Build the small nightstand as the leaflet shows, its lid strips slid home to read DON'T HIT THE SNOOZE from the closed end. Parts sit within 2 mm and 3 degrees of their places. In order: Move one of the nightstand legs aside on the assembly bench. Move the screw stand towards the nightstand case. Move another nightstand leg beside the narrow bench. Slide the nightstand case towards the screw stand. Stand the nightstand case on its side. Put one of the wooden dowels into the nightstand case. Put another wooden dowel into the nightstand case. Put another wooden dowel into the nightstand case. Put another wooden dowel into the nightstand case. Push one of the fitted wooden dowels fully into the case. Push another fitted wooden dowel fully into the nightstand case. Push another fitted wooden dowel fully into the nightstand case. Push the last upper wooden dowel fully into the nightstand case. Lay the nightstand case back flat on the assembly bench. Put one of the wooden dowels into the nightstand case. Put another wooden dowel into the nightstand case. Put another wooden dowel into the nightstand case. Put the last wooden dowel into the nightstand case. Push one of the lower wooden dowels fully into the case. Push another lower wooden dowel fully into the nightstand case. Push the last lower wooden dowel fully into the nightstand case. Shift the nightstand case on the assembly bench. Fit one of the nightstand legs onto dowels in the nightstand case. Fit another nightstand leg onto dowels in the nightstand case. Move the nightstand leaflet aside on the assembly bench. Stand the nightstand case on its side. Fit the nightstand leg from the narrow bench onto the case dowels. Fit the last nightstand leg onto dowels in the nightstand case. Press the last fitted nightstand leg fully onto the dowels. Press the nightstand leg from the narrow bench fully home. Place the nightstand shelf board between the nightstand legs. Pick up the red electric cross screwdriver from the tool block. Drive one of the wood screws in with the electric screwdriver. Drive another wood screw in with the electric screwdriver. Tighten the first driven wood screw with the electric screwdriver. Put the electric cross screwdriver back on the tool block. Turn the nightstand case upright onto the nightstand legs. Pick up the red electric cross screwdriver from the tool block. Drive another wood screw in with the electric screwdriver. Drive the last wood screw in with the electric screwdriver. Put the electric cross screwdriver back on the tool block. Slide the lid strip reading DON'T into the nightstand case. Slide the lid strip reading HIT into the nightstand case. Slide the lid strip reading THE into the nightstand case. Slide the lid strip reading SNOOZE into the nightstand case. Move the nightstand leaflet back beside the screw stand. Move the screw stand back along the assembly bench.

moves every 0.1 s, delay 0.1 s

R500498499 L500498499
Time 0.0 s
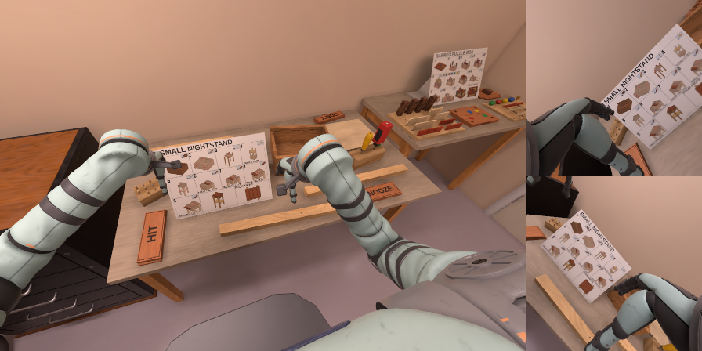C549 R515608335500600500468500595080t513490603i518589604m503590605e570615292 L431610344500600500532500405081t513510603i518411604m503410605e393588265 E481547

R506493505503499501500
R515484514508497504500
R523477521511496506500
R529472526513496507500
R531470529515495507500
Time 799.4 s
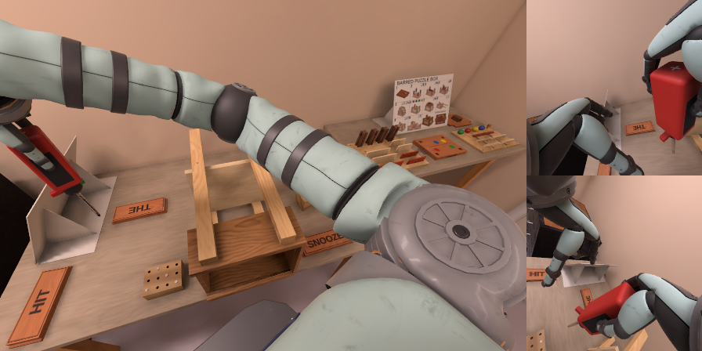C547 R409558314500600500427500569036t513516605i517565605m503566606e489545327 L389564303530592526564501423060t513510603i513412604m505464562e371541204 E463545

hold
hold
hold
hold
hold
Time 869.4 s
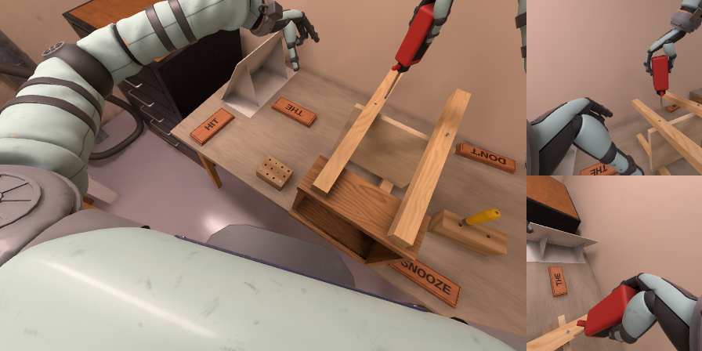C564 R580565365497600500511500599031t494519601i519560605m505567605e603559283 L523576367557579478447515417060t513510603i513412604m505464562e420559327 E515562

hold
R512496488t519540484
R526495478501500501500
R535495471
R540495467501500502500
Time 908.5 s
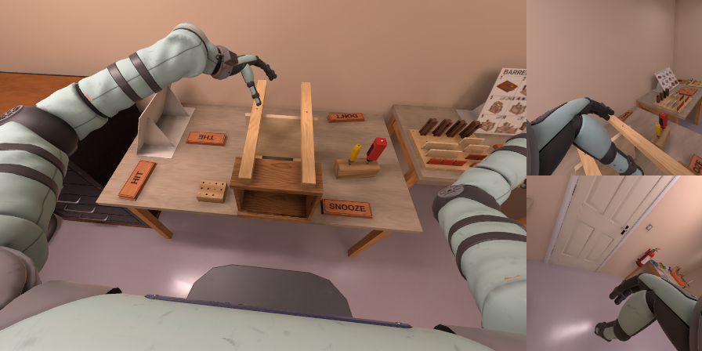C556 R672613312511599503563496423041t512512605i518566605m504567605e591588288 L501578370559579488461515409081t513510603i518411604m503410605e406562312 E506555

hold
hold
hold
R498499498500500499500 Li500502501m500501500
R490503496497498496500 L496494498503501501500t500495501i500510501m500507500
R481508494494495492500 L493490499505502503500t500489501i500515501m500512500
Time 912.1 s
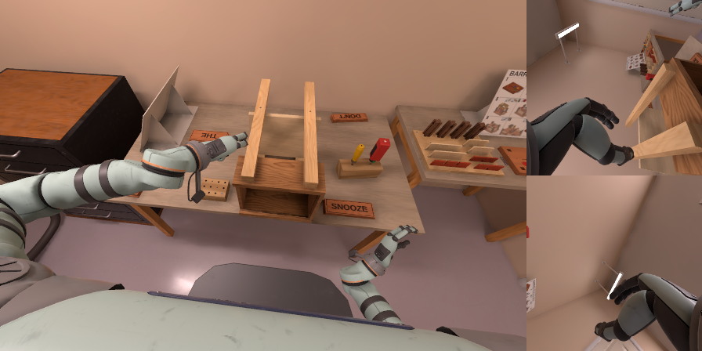C556 R603650297595502532488409540041t512512605i518566605m504567605e575623217 L479605340513574566415543468042t513488605i518434605m504433605e383581286 E506556

R483508501491488489500 L497529485509503506500
R483507502491488490500 L497529485509503506500
R482507503491488490500 L498529486509502506500e501517479
R482507503491488489500 L498530487508502506500e502517479
R482507504491488490500 L498530487508503506500e503518476
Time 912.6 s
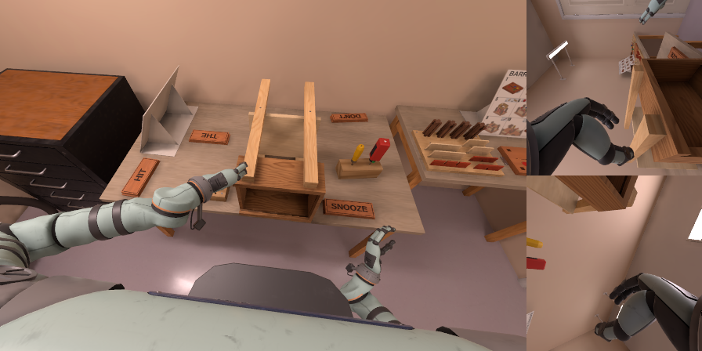C556 R593655299584491553460422549041t512512605i518566605m504567605e580622216 L478621333509563577410537479042t513488605i518434605m504433605e383592273 E506556

R482507505490488490500 L498530488509503506500e504518475
R482507505490488490500 L498530490509503506500
R481507506490488490500 L498531491509503506500
R480506507490488490500 L498531492509503506500
R480506508490488490500 L498531493509503506500
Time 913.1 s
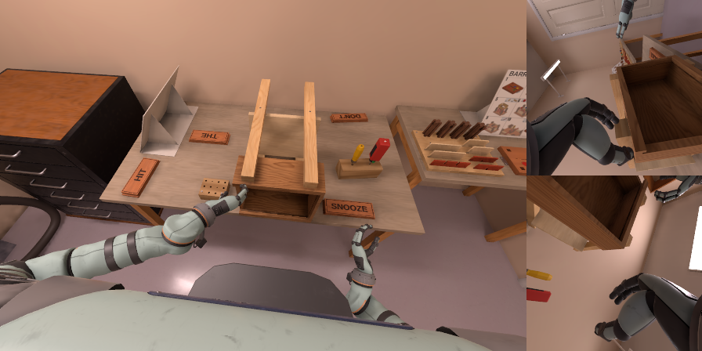C556 R582659303568488573436442550041t512512605i518566605m504567605e588619218 L476639327507550586405530490042t513488605i518434605m504433605e386602260 E506556

R480506509490488490500 L498530494509503506500e514517477
R479506511490488490500 L498530496509502506500e514514483
R478507511490488490500 L498530499509502507500e513511491
R478506512490488491500 L499528501509503507500e510507504
R477506514490487491500e511494512 L499526504509504507500e507504514
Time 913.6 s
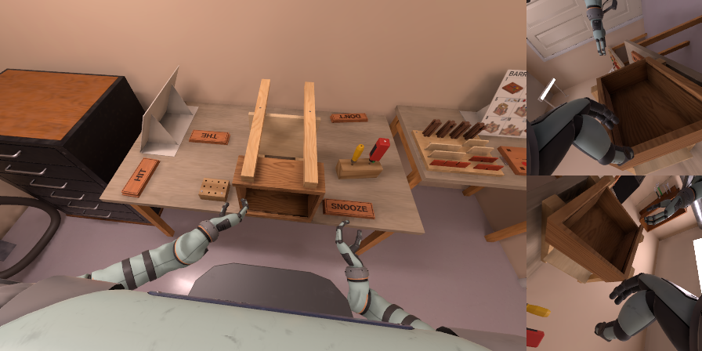C556 R569664309548492587417465543041t512512605i518566605m504567605e595616223 L475656326506536593402519499042t513488605i518434605m504433605e393611249 E506556

R476506515490487491500 L499524507509504506500
R475506515489488491500 L498522511508503506500
R474505517489488491500 L499520513508503506500
R473505518490487491500 L499516515508503506500
R473506518490487492500 L499512517507503506500
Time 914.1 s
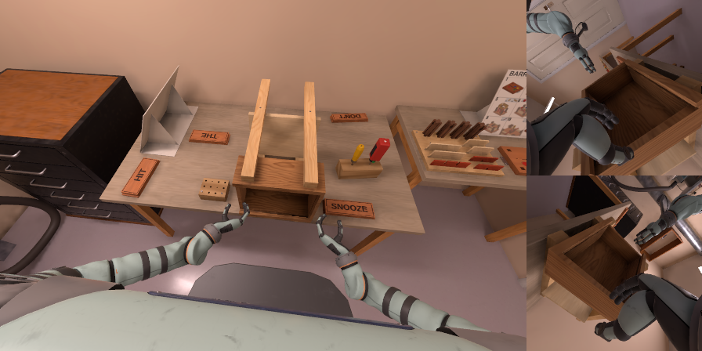C556 R555668318526504596404488526041t512512605i518566605m504567605e600614232 L475668331509520597401507508042t513488605i518434605m504433605e399613259 E506556

R477505516491489493500 L500508516505502505500
R482503513493492494500 L499505513504501503500
R490500507496496497500 L499501507
hold
L500498499500500501500
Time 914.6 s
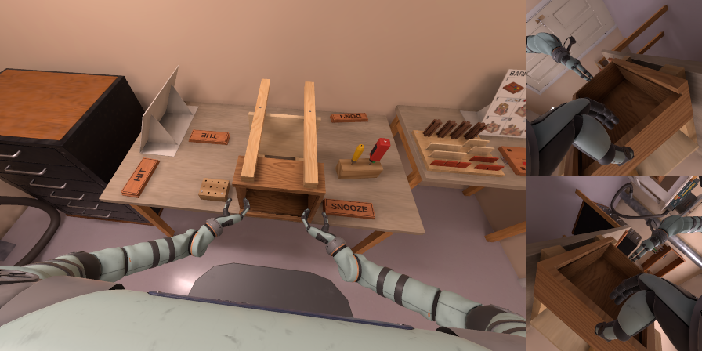C556 R545671324513514598401500513041t512512605i518566605m504567605e600612241 L475672337511513599401501511042t513488605i518434605m504433605e403613266 E506556

hold
hold
hold
hold
R500499500 L500499500
R501499500 L501499500
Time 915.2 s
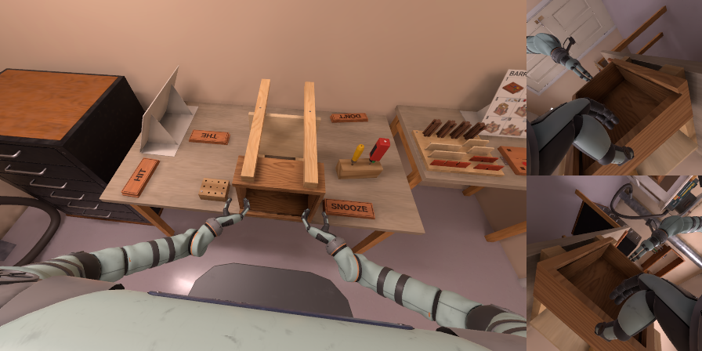C556 R545671324513514598401500513041t512512605i518566605m504567605e601612242 L475671337511513599401500511042t513488605i518434605m504433605e403613266 E506556

L501499500
hold
hold
R500499498 L500498499
R500500497 L500497498
L499498498
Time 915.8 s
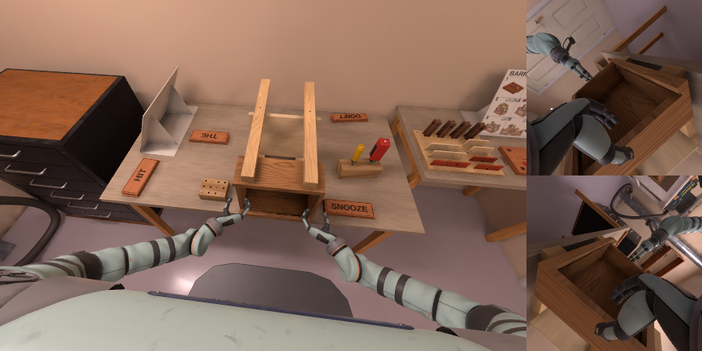C556 R545671324513514598401500513041t512512605i518566605m504567605e601612242 L475671337511513599401500511042t513488605i518434605m504433605e403613266 E506556

R500499498 L499498498
hold
hold
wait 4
R501501512 L501500512
R503502526 L503502526
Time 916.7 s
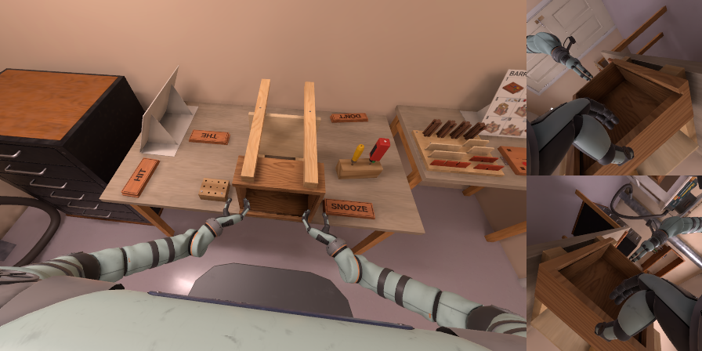C556 R545671324513514598401500513041t512512605i518566605m504567605e601612241 L475671337511513599401500511042t513488605i518434605m504433605e403613266 E506556

R503502530 L504503530
R504503528 L503503528
R502502521 L502501521
R501500513 L502500513
R501499505 L500499505
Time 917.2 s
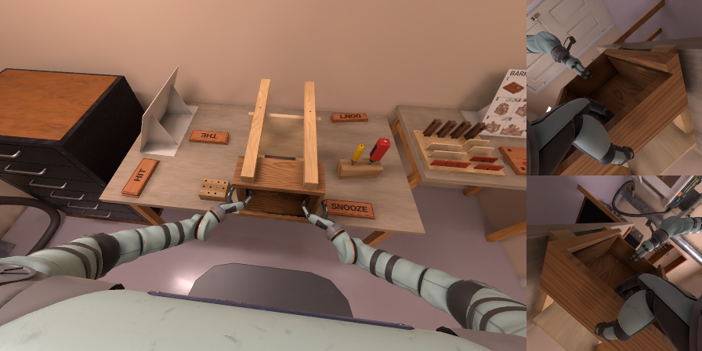C556 R547673337513514598401500513041t512512605i518566605m504567605e596612252 L476673350511513598401500511042t513488605i518434605m504433605e410612276 E506556

hold
R500498499 L500498499
hold
Rt500504500i500497500m500498500 Lt500497500i500503500m500503500
Rt500506500i500495500m500495500 Lt500495500i500505500m500505500
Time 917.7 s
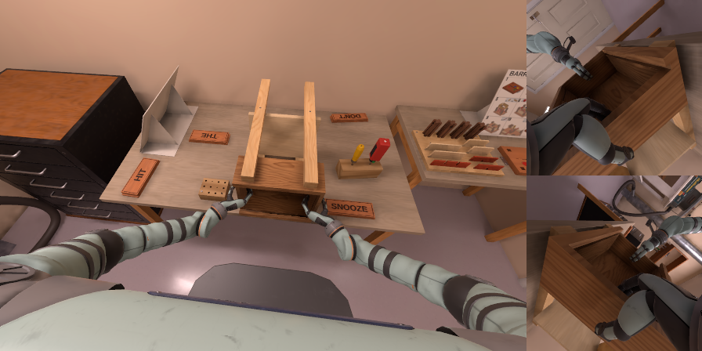C556 R547673339513514598401500513041t512512605i518566605m504567605e596612254 L476673353511513599401500511041t513488605i518434605m504433605e412612278 E506556

Ri500495500 Lt500495500i500505500m500505500
Rt500505500i500495500m500495500 Lt500495500i500506500m500505500
Rt500504500i500495500m500495500 Lt500495500i500506500m500505500
Rt500504500i500495500m500495500 Lt500495500i500506500m500505500
Rt500504500i500495500m500495500 Lt500495500i500506500m500505500
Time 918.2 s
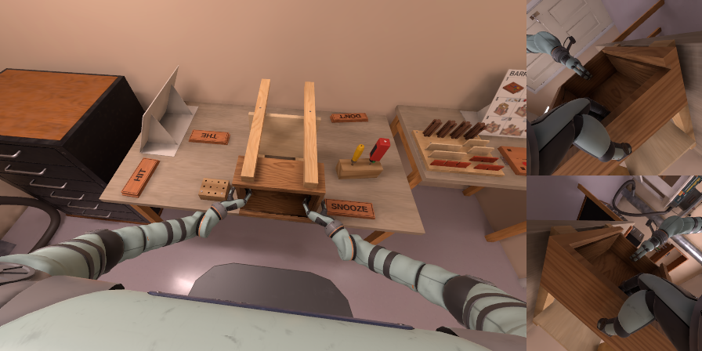C556 R547673339513514598401500513027t513519605i518559605m504560605e596612254 L477673352511513599401500511028t513481605i518441606m504441605e411612277 E506556

Rt500505500i500495500m500495500 Lt500495500i500506500m500505500
Rt500505500i500495500m500495500 Lt500495500i500506500m500505500
Rt500505500i500495500m500495500 Lt500494500i500506500m500505500
Rt500505500i500495500m500495500 Lt500494500i500501500m500505500
Rt500505500i500500499m500497500 Lt500494500m500505500
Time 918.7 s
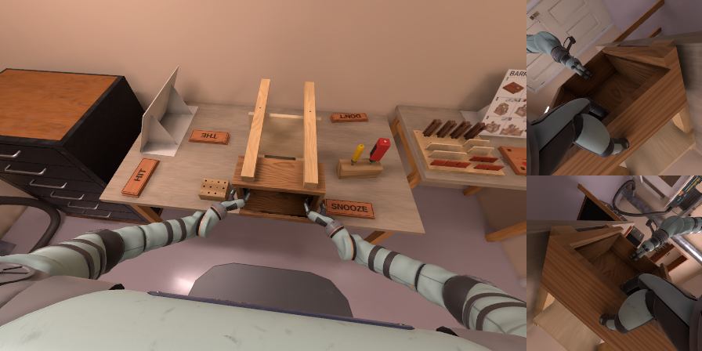C556 R547673339513514598401500513014t513526605i518552606m504552605e595612254 L477673352511513598401500511013t513474605i518449606m504448605e411612277 E506556

Ri500501500m500501500 Lt500491497i499509497m500503498
Rt501515494i499488496m500494497 Lt502476489i499520492m500508495
Rt504529485i499477490m500488494 Lt505464478i498528485m501514492
Rt506538475i498471484m500484491 Lt506461475i497529483m501514492
Rt506537476m500485492 Li495528484m500513493
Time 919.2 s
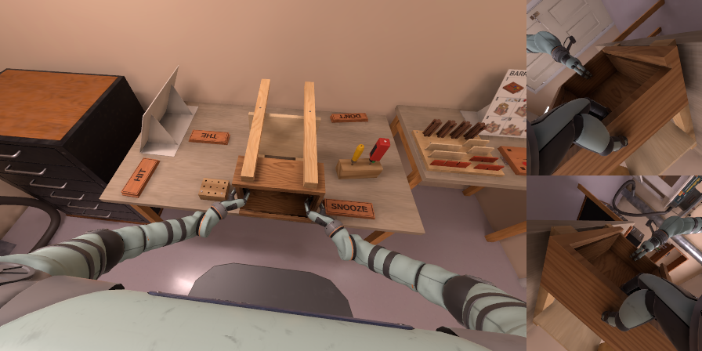C556 R547673339513514598401500513007t513530604i516550605m503551605e595612254 L477673353511513599401500511008t513471604i520451606m504450605e411612278 E506556

hold
Rm503485493
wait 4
R500499497
hold
hold
R500494497499500500500 L500493499
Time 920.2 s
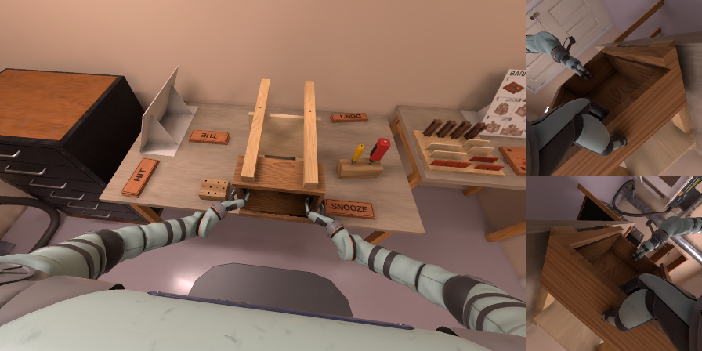C556 R547673339513514598401500513007t513530604i518550605m501550605e596612253 L477673352511513598401500511007t513470604i518451606m502450605e411612277 E506556

R500488497498500500500 L500487498498500500500
R500477497497500501500 L499478498497500500500
R500466496497500501500t503537477 L500468497497499500500
R500459495496500501500 L499457494496499500500t503463476i497530483m502514493
R500451493494500501500 L499454493494500500500e481497481
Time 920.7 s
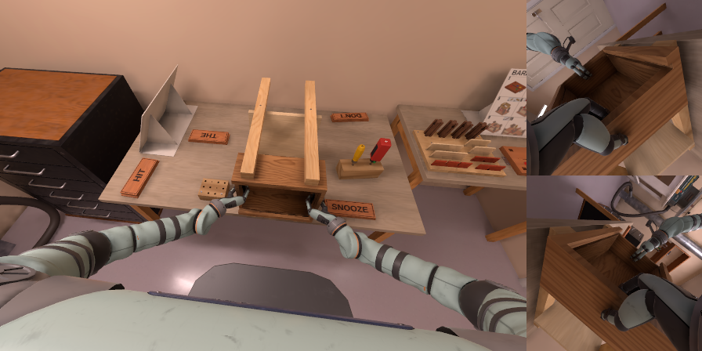C556 R547667337513520597401500513007t515530604i519550605m502550605e602609248 L476667351511519598401499511007t515470604i518450606m502450605e405610273 E506556

R500453494494500501500 L501457494494500500500e495509470
R499458496496500502500 L505459495496501499500t504463476i497529484e525531447
R498458497496499502500 L502460496496501499500e547539439
R496457496495499502500 L495461496494499501500t503460475i497527485m500512494e541525459
R498455496493500501500t502539476i498474486 L496459495493499501500
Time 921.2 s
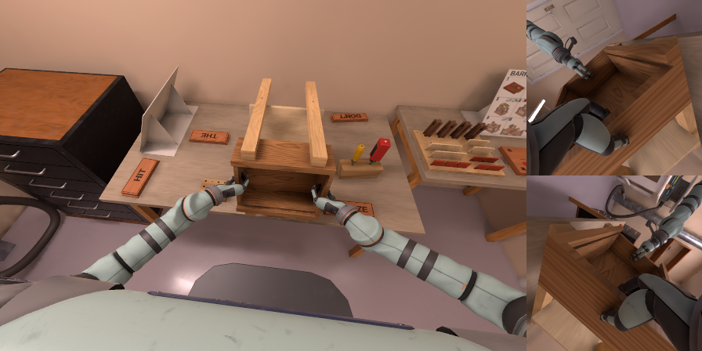C556 R548647337512532594401500512007t515529604i519549605m502549605e612601245 L478648350512531594401500513007t516472604i518452606m504451604e409619252 E506556

R499454496492500501500t504539475m502487493 L497457494493499501500
R498454495492500501500 L496458494493499500500
R497453494493500502500 L496457493492498500500
R498453494492500502500 L497457492492499501500
R499452494491500501500 L498456492491500501500
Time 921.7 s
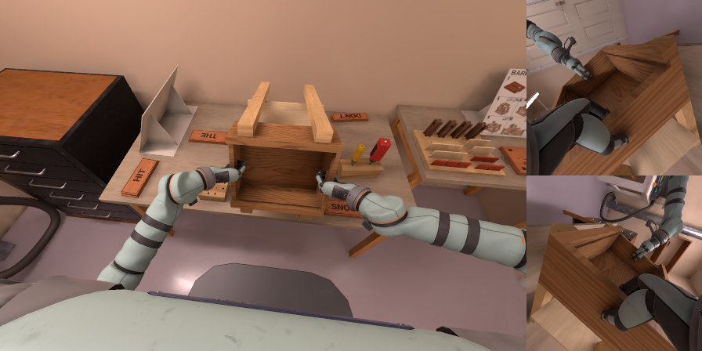C556 R547627334511547588401500513007t515530604i518550605m501550605e623578257 L476628347510546588401500511007t516470604i519451606m504450605e415622250 E506556

R500453494491500501500 L499457493491500500500
R499454494491500502500 L499458493491499500500
R499455493491500502500 L499459492490499501500
R499456493490500502500 L498460491490500501500
R499459493490501502500e497454505 L498462491490500501500e487479538
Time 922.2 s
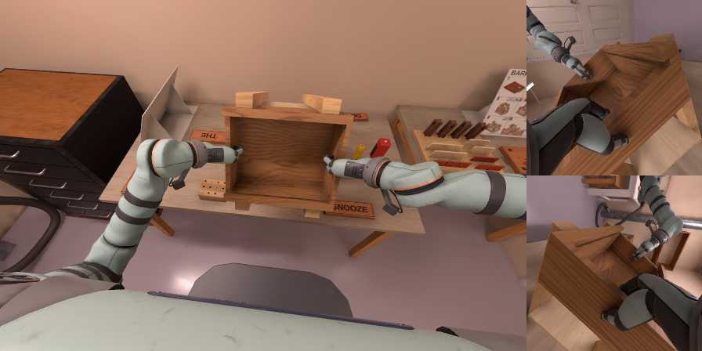C556 R546606332509563577401500512007t515530604i518550606m501551605e626552264 L476609344508562578401500511008t516470604i519451606m504450605e411617265 E506556

R499461493490501501500e495457503 L498465491490500501500e483474538
R499463492490500501500e494459501 L498467491490500501500e482471536
R499466492490500502500e492462500 L498469491490500501500e483470533
R499468493491501502500e490464498 L498471491490500501500e487471529
R500471493491501502500e490469498 L498474491489500501500e493476525
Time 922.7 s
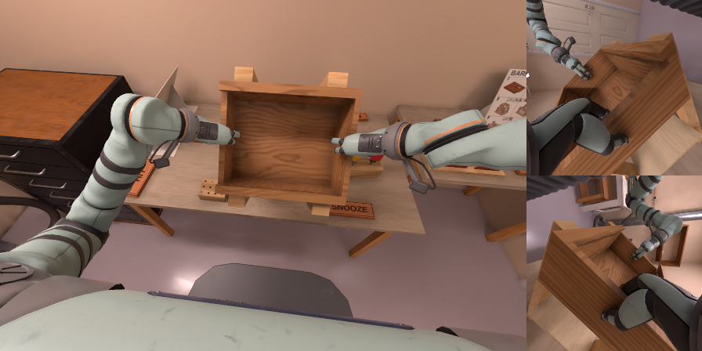C556 R546590329508578563401500512007t514530604i517550606m501551605e624529263 L475593341507576564401500511008t516470604i519451606m504450605e404603284 E506556

R500474493490501501500e490475498 L499477492490500501500e497480521
R500477494491500501500e491481500 L499480493491500501500e499484517
R499481494494500501500e493487500 L499484493493500501500e499489512
Re496494502 L499489495e499493506
Le498498501
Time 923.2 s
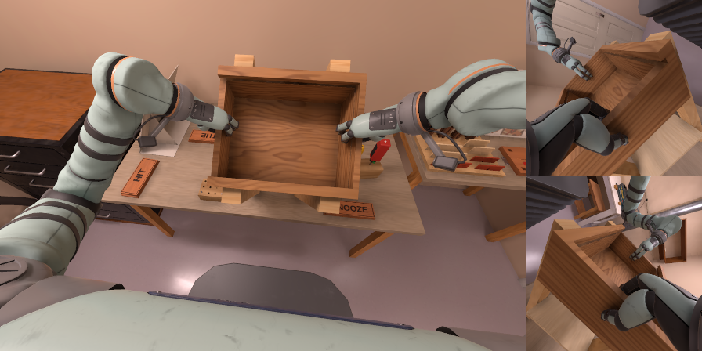C556 R546581327506587548401500512007t514530604i517550606m501551606e621517262 L475585338505587549401500511008t515470604i518451606m504450605e403593294 E506556

hold
Lt504462476i497528484m500514492
L499495497
L499495498
hold
R499494496 L499495498
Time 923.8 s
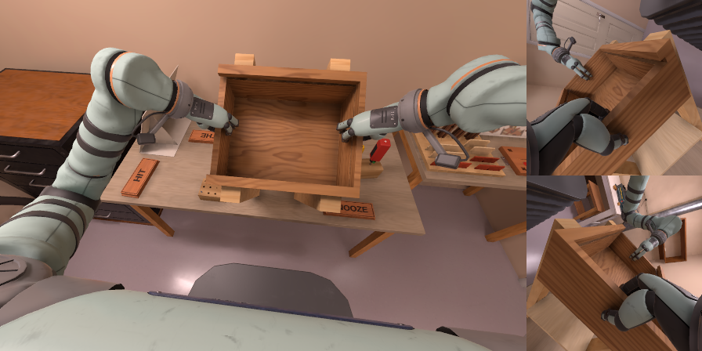C556 R546580327506588548401500512007t514530604i517550606m501551606e621517262 L475584338505587549401500511007t515470604i519451606m503450605e403593295 E506556

hold
hold
hold
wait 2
R500493501 L500495501
R501493506 L500494506501500500500
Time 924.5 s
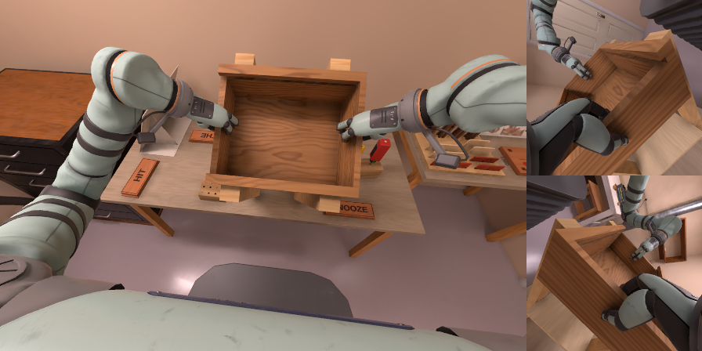C556 R546580328506588548401500512007t514530604i517550606m501551606e621517262 L475584339505587549401500511007t515470604i519451606m503450605e403592295 E506556

R501492510502500500500 L501493509502500500500
R502492512503500500500 L501493511
R502492516503501500500 L501493515503499500500
R503491520503501500500e493502512 L502493519504499499500
R503492523504500500500e493503513 L502493522504500499500
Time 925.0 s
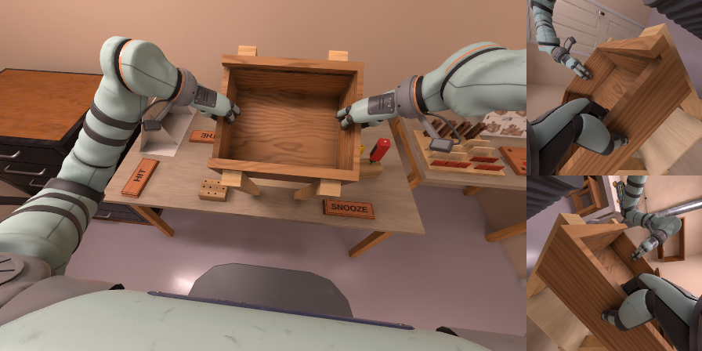C556 R547578338506586551401500512007t514530604i517550606m501551606e619518267 L476583349506585552401500511007t515470604i519451606m503450605e406590299 E506556

R503492524504500499500e493505514 L502493522504500500500
R503493523504501499500e492506515 L502494522504499500500
R503494523504501500500e491504515 L502495522504499500500
R503494523504500500500e492506515 L502495522504500500500
R503495523505500499500e493509515 L501496522504500500500
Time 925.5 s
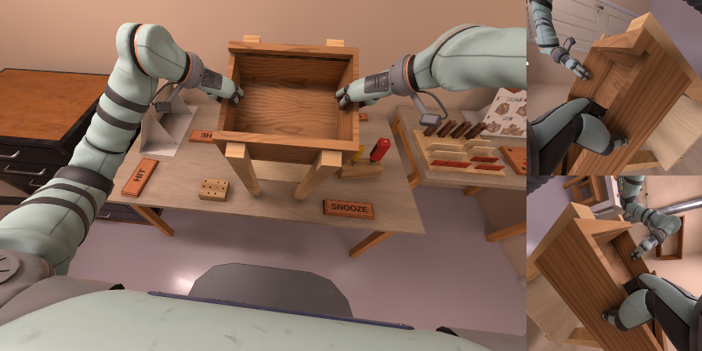C556 R549577351506584555401500512007t514530604i517550606m501551606e616520272 L478581361506583556401500511007t515470604i519451606m503450605e409588302 E506556

R503496523e491508516 L501497522504500500500
R503497522504501500500e491510516 L501497522504500500500
R503497522505501500500e492512515 L501498522504499499500
R504498522504501499500e491512516 L501498521504499499500
R503499522504500499500e490513517 L501499521504500500500
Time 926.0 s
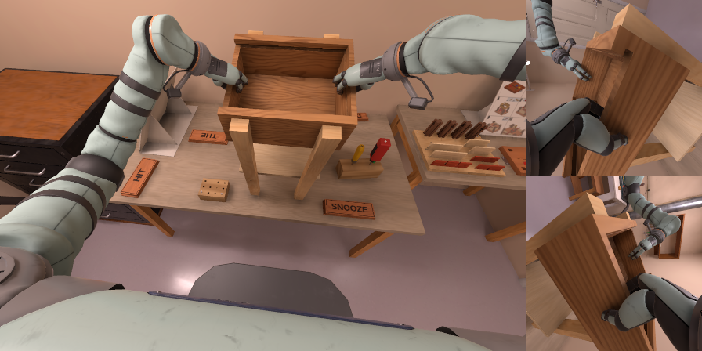C556 R550577365507580560401500512007t513531604i517550606m501551606e613524279 L479581375507579560401501511007t515470604i519451606m503450605e414585306 E506556

R503499522504500500500e490513516 L501500522504500500500
R503500522504501500500e489516517 L501500521504499500500
R503500522504501499500e488512515 L501501521504499500500
R503501521504500499500e488513514 L501501521504500500500
R503501521505500499500e488516514 L500502520504500500500
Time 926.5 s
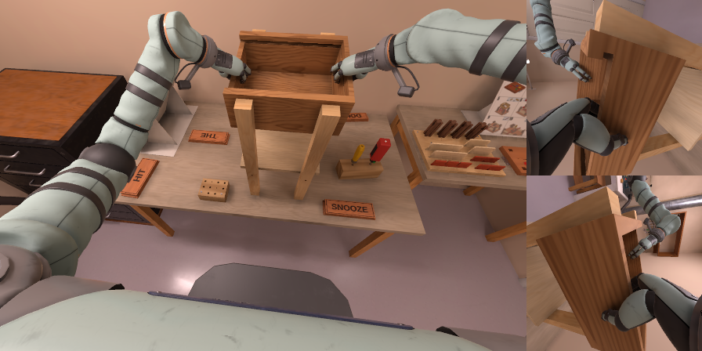C556 R552578380507577564401500512007t513531604i517550606m501551606e608531286 L481583389507576564401500511007t514470604i519451606m503450605e421583310 E506556

R503502521505501499500e486516515 L501502520504499500500
R503502520504501499500 L500502519504499500500
R502501514 L500501514504500500500
R502500508503500500500 L499500508
R501498503 L498498503502499500500
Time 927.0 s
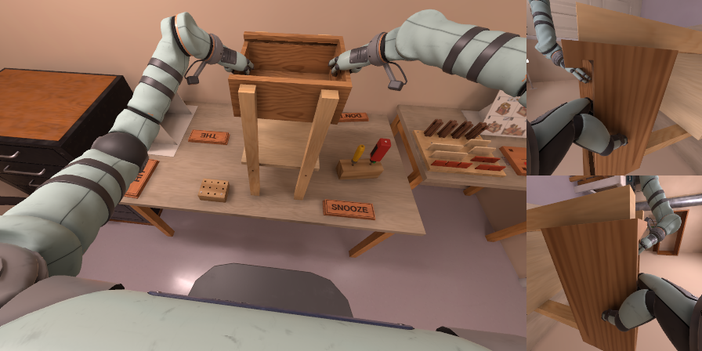C557 R554582392508574567401500512007t513531604i517550606m501551606e601539292 L482586401508573568401500511007t514470604i519450606m503450605e428579312 E506556

R501498500 L498498500502499500500
R500498499502501499500 L498497500
R501498500 L498497500502500500500
R501498501 L498498501
R501499501502500500500t506537476i499472484 L498499502
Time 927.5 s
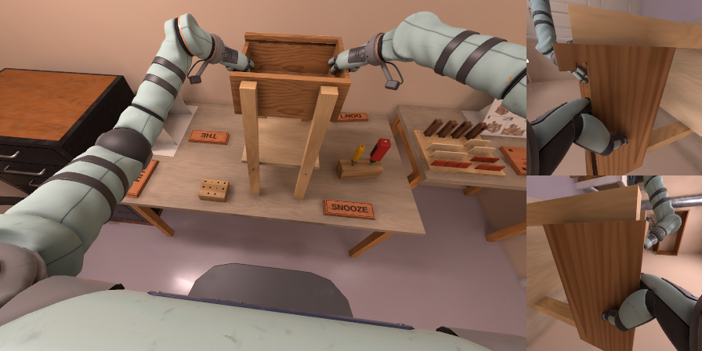C556 R554582396508572569401500512007t513531604i517550606m501551606e598542296 L483587405508571570401500511007t514470604i519450606m503450605e431577315 E506556

hold
R501499501
L498499501501499500500
hold
hold
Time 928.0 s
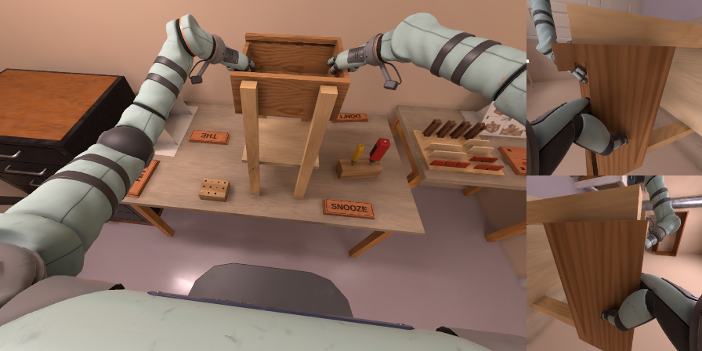C556 R554582398507571570401499511007t514531604i518550605m501551606e597544298 L483587406508571570401500511007t515470604i519450606m503450605e432577316 E506556

L498500502
R500500501 L499500502
L499501501
R499499500
L499501502
hold
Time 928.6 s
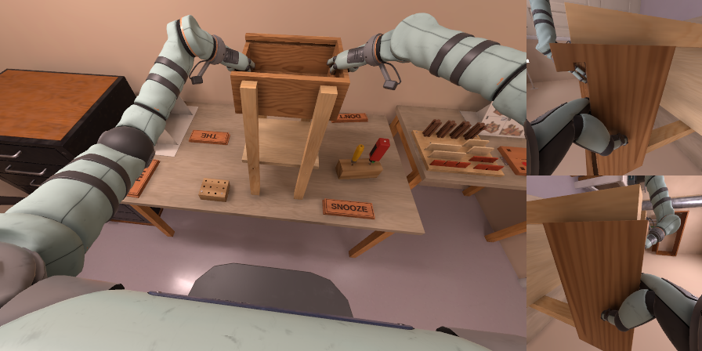C556 R554582398508571570401499511007t514530604i518550605m501551605e597544298 L483587407508571570401500511007t514470604i519451606m503450605e432577317 E506556

Lt506462476m501515492
hold
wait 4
R499493498500500500500 L499494498500500500500
hold
L499495499
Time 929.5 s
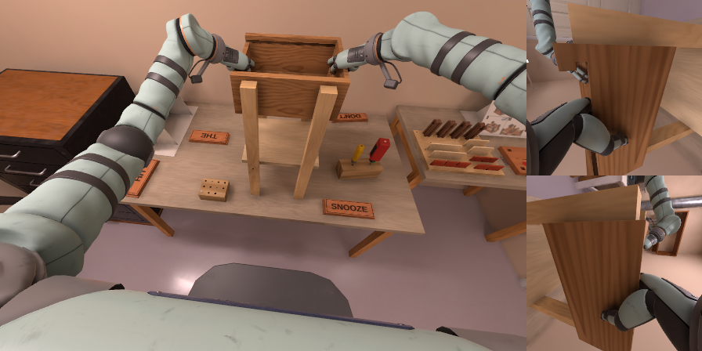C556 R554582397507572569401499511007t515530604i518550605m501550605e597543297 L483587406508571570401500511007t515471604i519451606m502450605e431576316 E506556

hold
hold
hold
hold
R499492495500500500500 L499493496500500500500
hold
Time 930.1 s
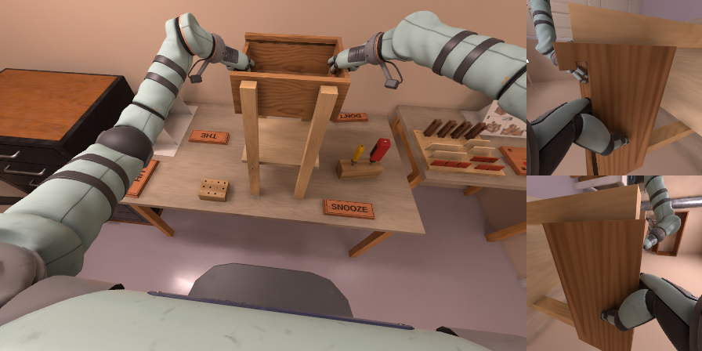C556 R554582397507572569401499511007t515530604i518550605m501550605e598543296 L483587405508571569401500512007t515470604i519451606m501450605e431577315 E506556

R499492496
hold
hold
R499499497t501521491i499485494m502493497 L499498498t502479491i498515494m502508496
Rt499500500i500499500m500499500 Lt499500500i500501500m500501500
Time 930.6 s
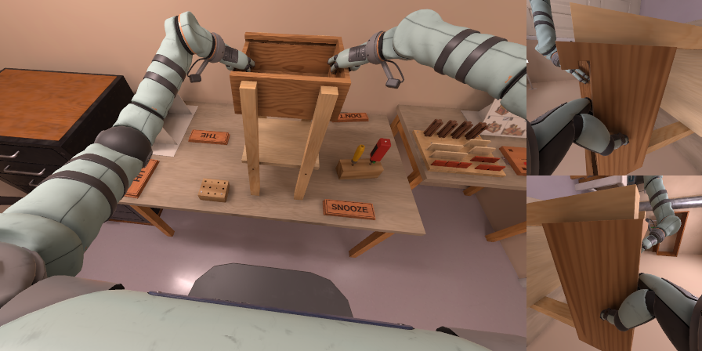C556 R554582396507572569401500511007t515530604i518550605m501550605e598542295 L483587405508572569401500512008t516471604i519451606m502450605e430576314 E506556

R499498497t500499500i500501500m500501500 L499498497t500501500i500499500m500499500
Rt500499500i499501500m499501500 Lt500501500i500499500m499498500
Rt500499499i499502499m500502499 Lt500501499i500498499m500498499
Rt500499499i500503499m500503499 Lt500502499i500498499m500498499
Rt499492500i500508500m500508500 Lt499508500i499492499m500492500
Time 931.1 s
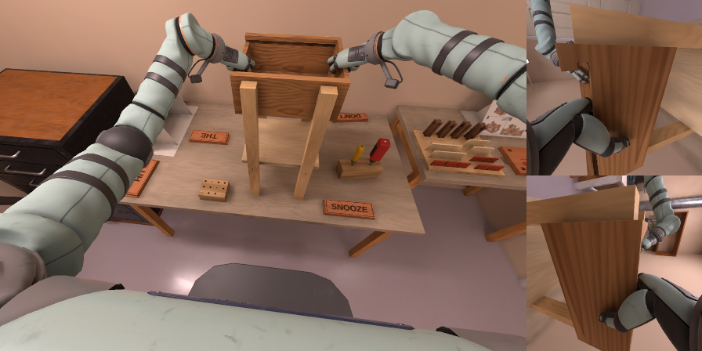C556 R554582397507572569401499511013t515527604i518552605m501553605e598543297 L483587405508571569401500512014t515474604i519448606m501447605e431577316 E506556

Rt498486500i500512500m501512500 Lt498512500i499488499m501487500
Rt498487500i500511500m502511500 Lt498512500i499487500m501487500
Li499492500m501493500
Lt499504500m501498500
hold
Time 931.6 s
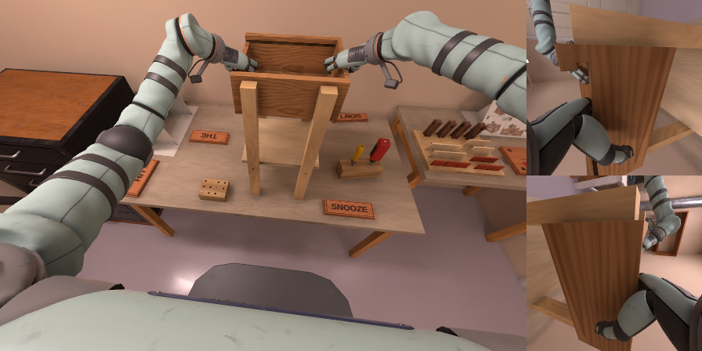C556 R554582397507572569401499511041t513512604i518566605m503566605e598543297 L483587406508572569401500512041t513488604i518433605m503434605e431577316 E506556

hold
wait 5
R500498497501501500500 L499498497501500500500
R499498495 L499498496502499500500
R498492489 L498492490
R497482480 L498483481
